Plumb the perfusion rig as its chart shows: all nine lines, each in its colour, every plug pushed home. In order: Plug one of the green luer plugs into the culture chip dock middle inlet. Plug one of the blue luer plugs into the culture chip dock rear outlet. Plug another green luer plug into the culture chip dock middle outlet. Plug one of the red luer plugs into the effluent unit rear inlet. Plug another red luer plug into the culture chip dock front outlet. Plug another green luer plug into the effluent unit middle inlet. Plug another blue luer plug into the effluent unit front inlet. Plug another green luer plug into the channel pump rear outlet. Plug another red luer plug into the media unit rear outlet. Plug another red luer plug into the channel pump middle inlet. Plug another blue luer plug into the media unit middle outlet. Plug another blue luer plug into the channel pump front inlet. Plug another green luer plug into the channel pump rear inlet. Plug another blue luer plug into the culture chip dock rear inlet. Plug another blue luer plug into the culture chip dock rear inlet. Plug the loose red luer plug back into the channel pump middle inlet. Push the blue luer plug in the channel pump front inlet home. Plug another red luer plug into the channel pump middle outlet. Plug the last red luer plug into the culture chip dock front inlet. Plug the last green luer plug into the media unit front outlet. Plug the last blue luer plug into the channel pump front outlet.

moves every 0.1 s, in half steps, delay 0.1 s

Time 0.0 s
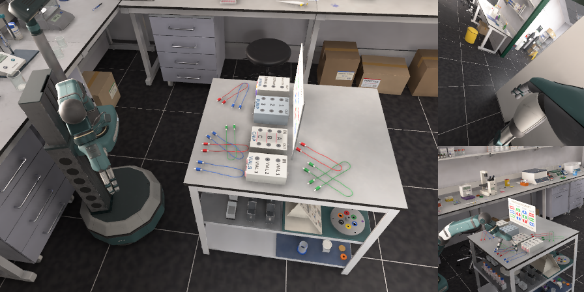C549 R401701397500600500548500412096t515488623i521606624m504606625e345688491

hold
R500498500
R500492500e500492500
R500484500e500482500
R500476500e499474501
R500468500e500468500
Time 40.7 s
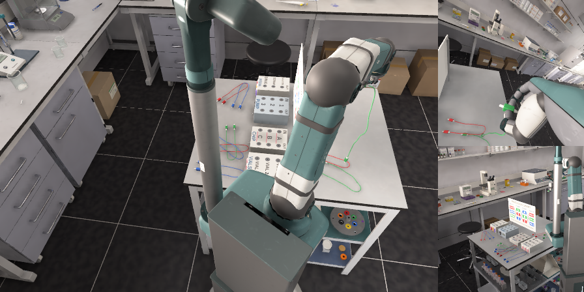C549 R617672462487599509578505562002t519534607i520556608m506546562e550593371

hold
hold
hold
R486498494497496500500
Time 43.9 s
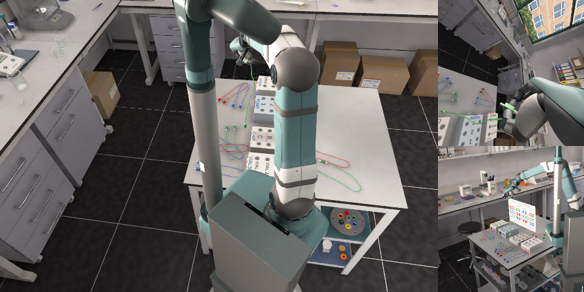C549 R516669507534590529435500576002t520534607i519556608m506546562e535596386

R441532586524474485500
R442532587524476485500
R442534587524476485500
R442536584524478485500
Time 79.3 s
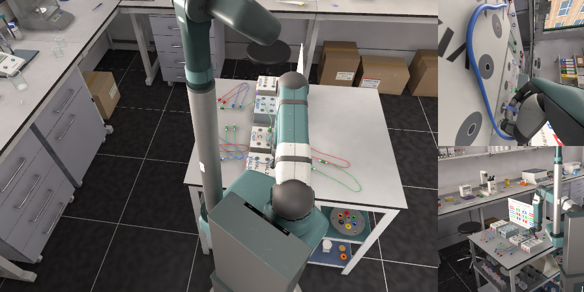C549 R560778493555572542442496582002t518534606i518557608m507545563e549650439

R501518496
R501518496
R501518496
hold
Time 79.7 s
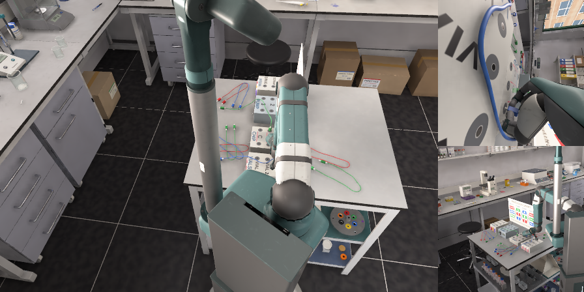C549 R560779493555572543442496582002t516534606i518557608m507545563e549652440

hold
R500506497
R499502499
R499502499
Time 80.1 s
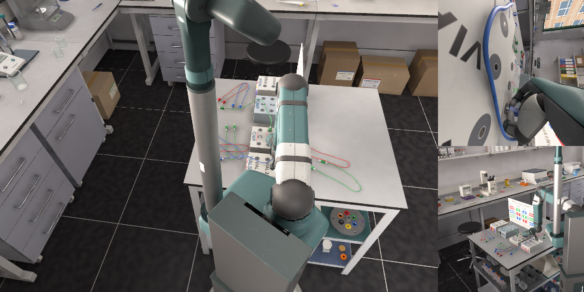C549 R560779493555572542442496582002t515535606i518557608m507545563e549652440

hold
R501502499
hold
hold
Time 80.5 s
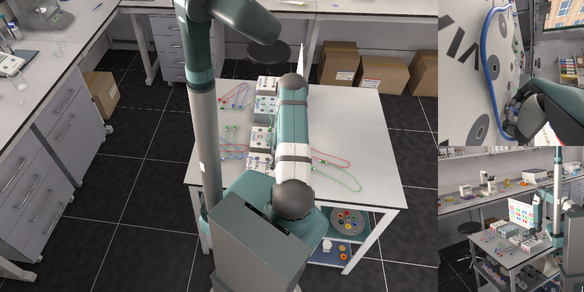C549 R560779493555572542442496582002t516534606i518557608m507545563e549652440

R500498500
R500492500
R500484500
R497478500
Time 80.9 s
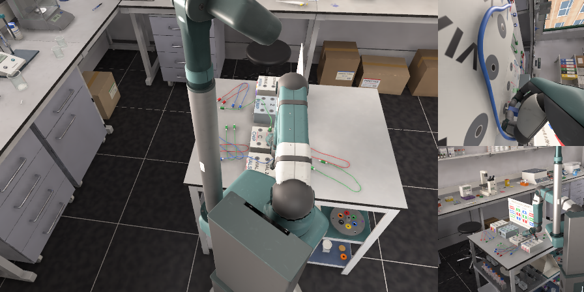C549 R560778493555572542442497581002t517534606i518557608m507545563e549651439

R497482500500500500500
R497486503
hold
hold
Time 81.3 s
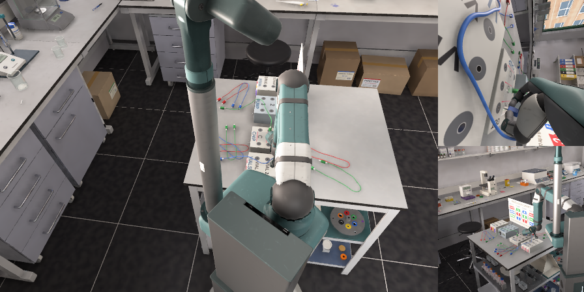C549 R559775493555572542442496581002t517534606i518557608m507545563e549647438

hold
R499498501500504506500
R499498504501510513500
R497498506503516523500
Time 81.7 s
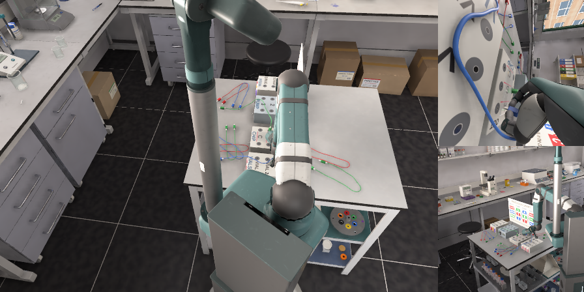C549 R559774493554573542443496582002t517534606i518557608m507545563e548647438

R496498507502520528500
R494496508502522531500
R494496508504522533500
R494498508504522533500
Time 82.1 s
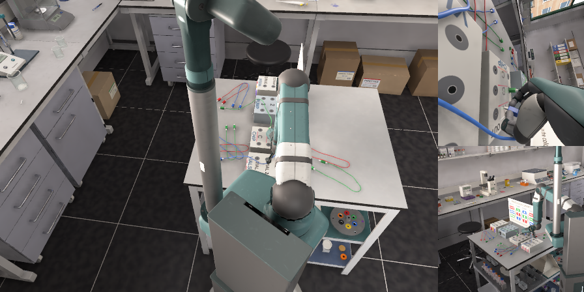C549 R558774495545582536456485588002t517534606i518557608m507545563e549646438

R494498508502522531500
R496498507502522531500
R496498507504522533500
R496500507504522533500
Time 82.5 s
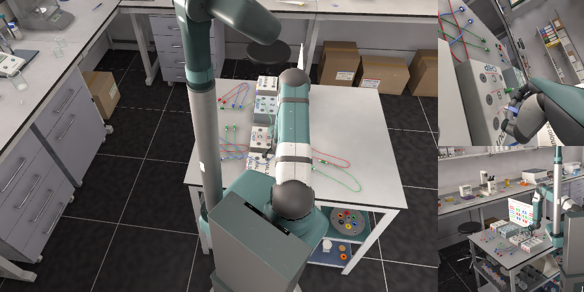C549 R556774496530590532476475594002t517534606i518557608m507545563e549646438

R496500507502522531500
R494498506502522531500
R494498506504524533500
R496500507504524533500
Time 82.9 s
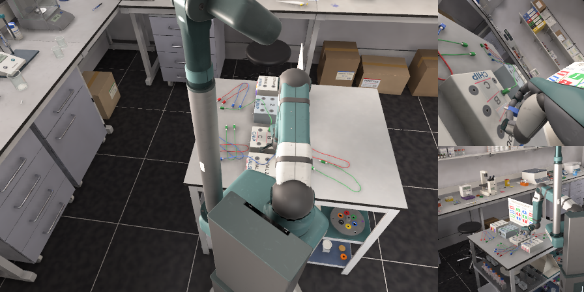C549 R555774498514594530498470595002t517534606i518557608m507545563e550646438

R496500507502522531500
R496500507502522531500
R494500506504522533500
R494500506504522533500
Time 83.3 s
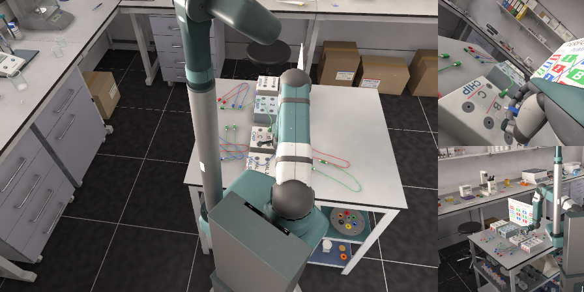C549 R553774499497595531521470593002t517534606i518557608m507545563e550647438

R496500507502522531500
R497500506502522531500
R496502504504522533500
R496502504505522531500
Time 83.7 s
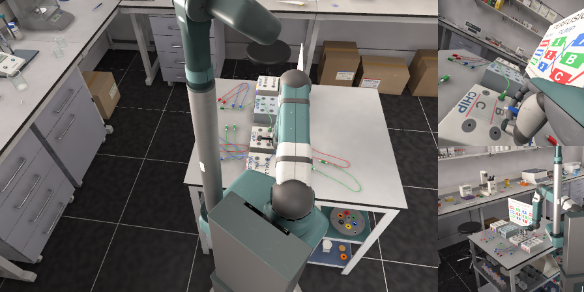C549 R551774501481592535542476587002t517534606i518557608m507545563e550648438

R496502504504522533500
R496500504502522531500
R494500506502522531500
R494502506502522531500
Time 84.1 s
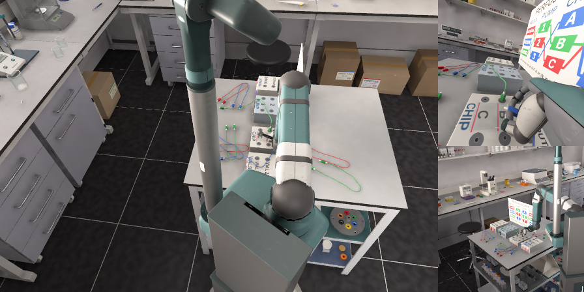C549 R549774502467585542561486578002t517534606i518557608m507545563e550649439

R494504506504522530500
R497508503503516523500
R499514501501510513500
R500520500
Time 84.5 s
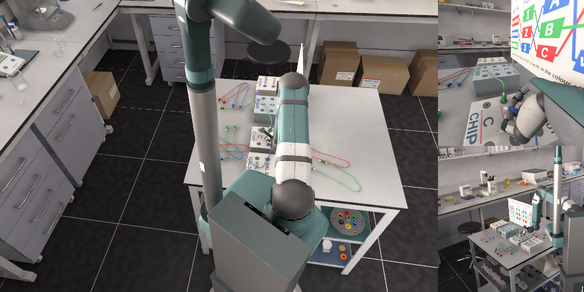C549 R548775503457576549573498568002t517534606i518557608m507545563e549651439

R500522500
R501518499500500500500
R500512500
R501508499
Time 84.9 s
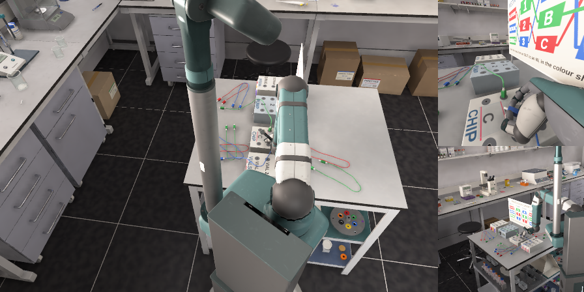C549 R548779503456575550574500567002t517534606i518557608m507545563e550655441

hold
hold
hold
hold
